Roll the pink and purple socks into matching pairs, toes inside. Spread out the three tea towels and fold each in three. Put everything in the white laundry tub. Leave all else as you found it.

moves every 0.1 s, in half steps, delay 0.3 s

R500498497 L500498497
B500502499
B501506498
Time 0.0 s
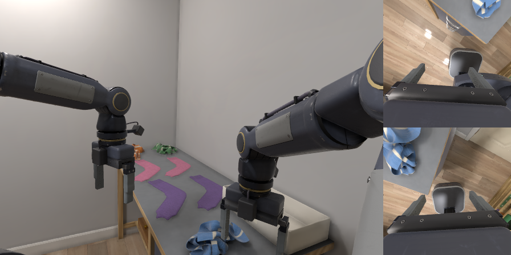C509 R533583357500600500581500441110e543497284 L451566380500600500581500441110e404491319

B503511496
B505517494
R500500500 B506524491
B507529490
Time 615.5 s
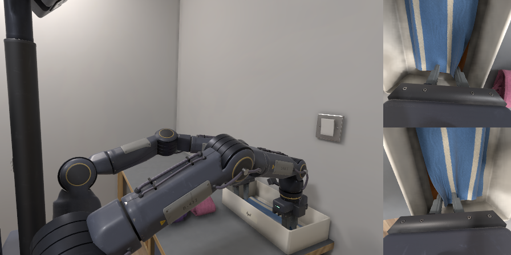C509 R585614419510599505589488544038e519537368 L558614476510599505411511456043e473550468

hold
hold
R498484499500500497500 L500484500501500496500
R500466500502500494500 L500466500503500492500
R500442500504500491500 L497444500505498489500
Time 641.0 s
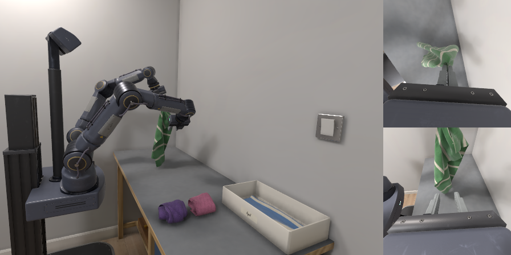C509 R472551562463557573590500544036e434505469 L453524600536592518593463505002e359497601

hold
hold
hold
hold
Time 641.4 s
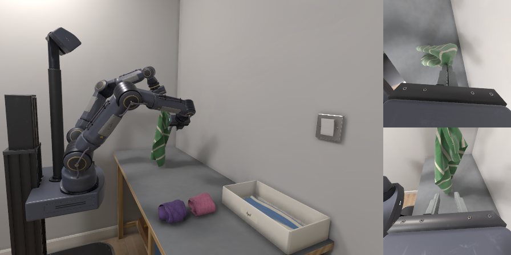C509 R472551562463557573590500544036e434505469 L453524600536592518593463505002e359497601

hold
hold
hold
hold
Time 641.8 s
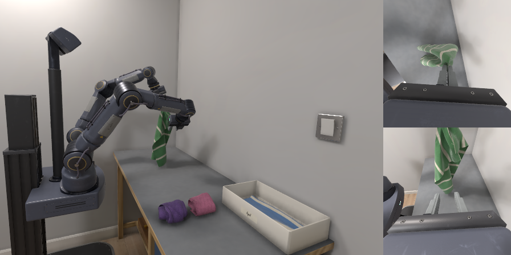C509 R472551562463557573590500544036e434505469 L453524600536592518593463505002e359497601

hold
hold
hold
hold
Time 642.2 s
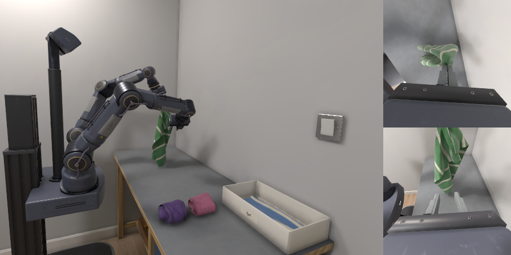C509 R472551562463557573590500544036e434505469 L453524600536592518593463505002e359497601

hold
hold
hold
hold
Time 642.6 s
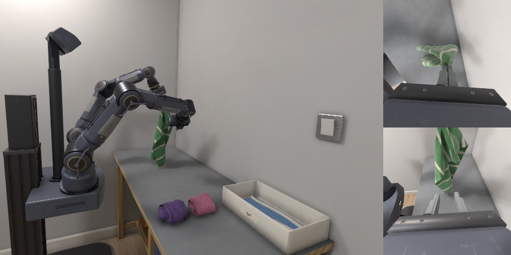C509 R472551562463557573590500544036e434505469 L453524600536592518593463505002e359497601

R496498499 L497498500500504500500
L496498499500510500500
R494496501 L496498499501516498500
R494496501500502500500 L496498499501520498500
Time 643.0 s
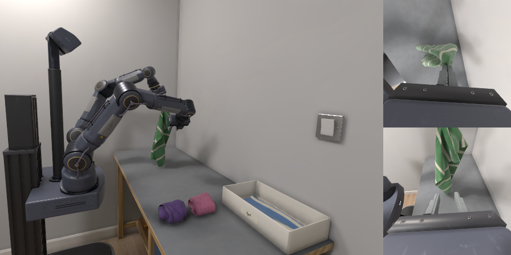C509 R472551562463557573590500544036e434505469 L453524600536592518593463504002e359497601

R493496503 L496500499500524500500
R492496501501502498500 L494500498500528500500
R493494500501502498500 L494500498500528500500
R494494501500502500500 L494498498500528500500
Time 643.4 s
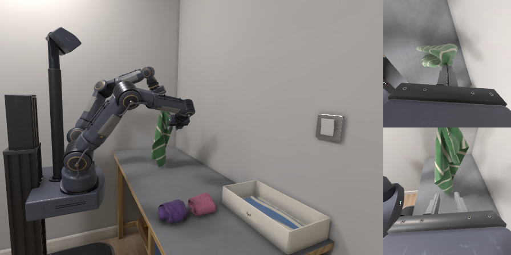C509 R471551562464557574590500544036e433504469 L453524600539591512592462490002e357497602

R494496501502502501500 L494498498500530500500
R492496501502502501500 L494498501500528500500
R493494500500502500500 L494498498500528500500
R494494501500502500500 L494500498500528500500
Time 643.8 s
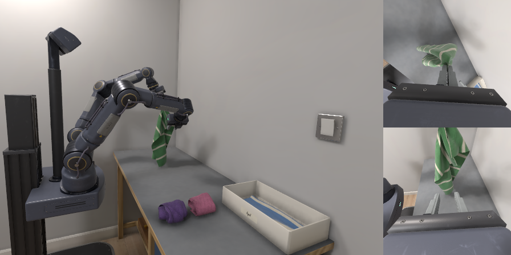C509 R470550562465557574591500542036e432503468 L452524600540591505589463472002e355498605

R494496501500502500500 L494500498500528500500
R492496501500502500500 L494498498500528500500
R492496501501502498500 L496498499500528500500e508512516
R494494501501502498500 L496498499500528500500
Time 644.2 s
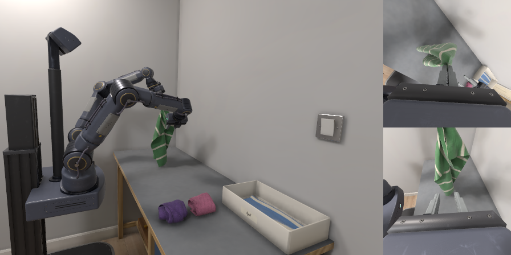C509 R469549563466556575591500541036e431503468 L451524600540591496581463454002e355499607

R494494501500502500500 L496500499500528500500
R493494500502502501500 L494498498500528500500
R493496500 L494498498500528500500
R494496501 L494498498500528500500
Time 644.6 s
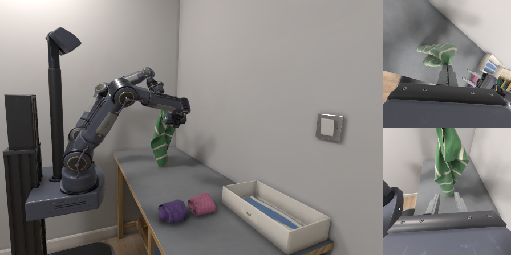C509 R468548563468556576592499540036e429502467 L450524599538592487569463438002e356501610

R493496503500502500500 L494498498500528500500
R492494501 L494500498500528500500
R493494500 L494500498501528498500
R494496501 L495498496501528498500
